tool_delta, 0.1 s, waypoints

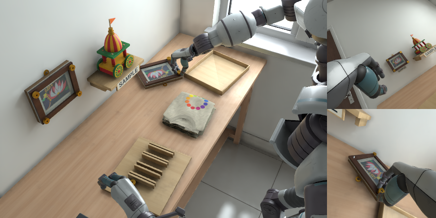R 72 1061 1358, -4 100 3, -75 -5 66, 14, tips 20 39 153, 34 72 154, 8 74 154. L -171 864 517, -56 64 53, 46 77 -44, 24, tips 21 -35 153, 30 -80 155, 6 -80 155. Base. Camera 1112, -1 71 71, 100 1 0

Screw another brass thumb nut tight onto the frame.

R502503500499499523486t504520494i498493497m501494498 L500500501500500501499t500500500m500500499 B500500500
